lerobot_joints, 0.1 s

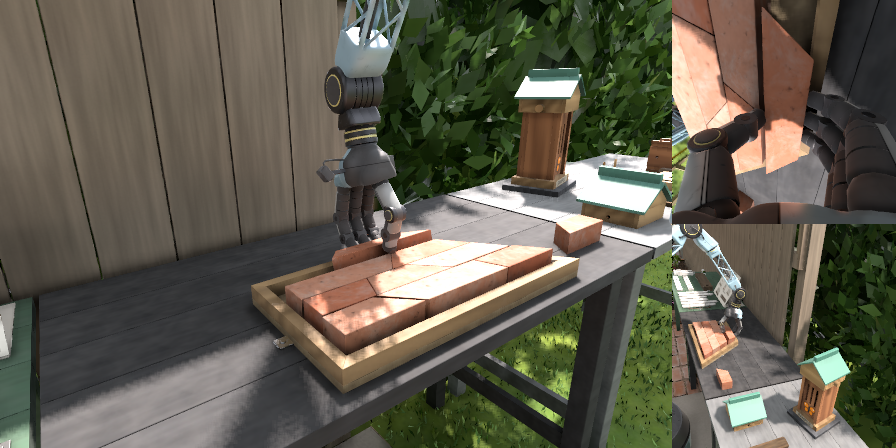R joints 33 44 -12 105 14 46 -5, 502 -382 73, -15 19 -97, 64 -73 -24, 48, tips 0 -36 176, 30 36 178, 0 36 178, -30 36 178. Torso joints 504. Base. Camera 471 365 363, 13 -94 -33, -99 -13 -4
{"j1.pos": 32.7, "j2.pos": 44.3, "j3.pos": -11.9, "j4.pos": 105.5, "j5.pos": 14.5, "j6.pos": 45.7, "j7.pos": -4.6, "grip.pos": 32, "thumb_x.pos": 0.0, "thumb_y.pos": -35.7, "thumb_z.pos": 175.5, "index_x.pos": 30.3, "index_y.pos": 35.7, "index_z.pos": 178.2, "middle_x.pos": 0.0, "middle_y.pos": 35.6, "middle_z.pos": 178.2, "ring_x.pos": -30.3, "ring_y.pos": 35.5, "ring_z.pos": 177.8, "t1.pos": 503.6, "forward.pos": 0.0, "left.pos": 0.0, "turn_left.pos": 0.0}

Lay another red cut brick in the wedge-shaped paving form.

{"j1.pos": 32.7, "j2.pos": 44.3, "j3.pos": -11.9, "j4.pos": 105.4, "j5.pos": 14.5, "j6.pos": 45.7, "j7.pos": -4.7, "grip.pos": 31, "thumb_x.pos": 0.0, "thumb_y.pos": -36.6, "thumb_z.pos": 175.5, "index_x.pos": 30.3, "index_y.pos": 36.6, "index_z.pos": 178.2, "middle_x.pos": 0.0, "middle_y.pos": 36.5, "middle_z.pos": 178.1, "ring_x.pos": -30.3, "ring_y.pos": 36.4, "ring_z.pos": 177.8, "t1.pos": 503.8, "forward.pos": 0.0, "left.pos": 0.0, "turn_left.pos": 0.0}
